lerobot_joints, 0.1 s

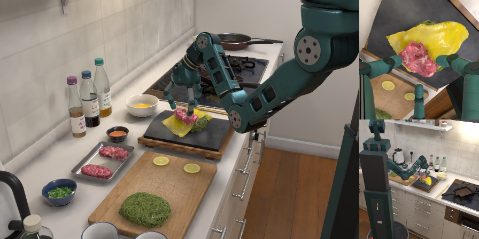R joints 61 35 102 27 -104 151, 353 -398 131, 0 0 -100, -95 31 0, 68, tips 0 -42 149, 37 21 150, -36 21 149. Torso joints 671. Base. Camera 435 774 681, -5 -89 -45, -100 5 0
{"j1.pos": 61.2, "j2.pos": 34.8, "j3.pos": 101.9, "j4.pos": 27.0, "j5.pos": -103.7, "j6.pos": 150.9, "grip.pos": 46, "thumb_x.pos": 0.0, "thumb_y.pos": -42.2, "thumb_z.pos": 149.3, "index_x.pos": 36.6, "index_y.pos": 21.1, "index_z.pos": 149.5, "middle_x.pos": -36.4, "middle_y.pos": 21.0, "middle_z.pos": 149.1, "t1.pos": 670.8, "forward.pos": 0.0, "left.pos": 0.0, "turn_left.pos": 0.0}

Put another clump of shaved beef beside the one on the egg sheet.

{"j1.pos": 59.3, "j2.pos": 39.0, "j3.pos": 103.6, "j4.pos": 27.2, "j5.pos": -108.7, "j6.pos": 154.3, "grip.pos": 46, "thumb_x.pos": 0.0, "thumb_y.pos": -42.1, "thumb_z.pos": 149.2, "index_x.pos": 36.2, "index_y.pos": 20.7, "index_z.pos": 149.5, "middle_x.pos": -36.8, "middle_y.pos": 21.0, "middle_z.pos": 149.6, "t1.pos": 670.7, "forward.pos": -0.1, "left.pos": 0.0, "turn_left.pos": 0.0}
